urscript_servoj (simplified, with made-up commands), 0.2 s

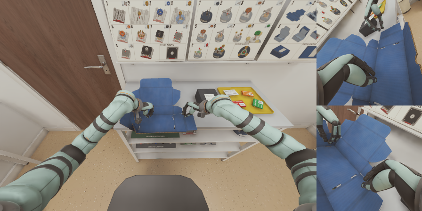R joints 32 54 -34 116 75 -67 57, 460 -149 70, -10 35 -93, 94 34 3, 2, tips 13 32 105, 18 47 105, 3 47 105. L joints 37 25 -30 113 69 -101 39, 452 51 73, 1 0 -100, -70 72 -1, 2, tips 13 -32 105, 18 -47 106, 3 -46 106. Torso joints 285. Base. Head 0 45. Camera 117 -1 549, 65 0 -76, 0 -100 0
right: servoj([0.5641, 0.9391, -0.5852, 2.0190, 1.3052, -1.1668, 0.9873])
right: rq_move(249)
right: set_thumb([0.013, 0.032, 0.105])
right: set_index([0.018, 0.047, 0.105])
right: set_middle([0.003, 0.047, 0.105])
left: servoj([0.6375, 0.4285, -0.5241, 1.9725, 1.2113, -1.7656, 0.6826])
left: rq_move(250)
left: set_thumb([0.013, -0.032, 0.105])
left: set_index([0.018, -0.047, 0.106])
left: set_middle([0.003, -0.046, 0.106])
set_torso([0.285])
set_base([0.000, 0.000, 0.0000])
set_head([0.0005, 0.7801])

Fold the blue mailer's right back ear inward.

right: servoj([0.4850, 0.9342, -0.5281, 1.9926, 1.2756, -1.0710, 1.0199])
right: set_index([0.018, 0.048, 0.105])
right: set_middle([0.003, 0.046, 0.105])
left: servoj([0.6187, 0.4263, -0.5346, 1.9244, 1.2101, -1.6930, 0.5611])
left: set_middle([0.003, -0.046, 0.105])
set_base([0.000, 0.000, -0.0001])
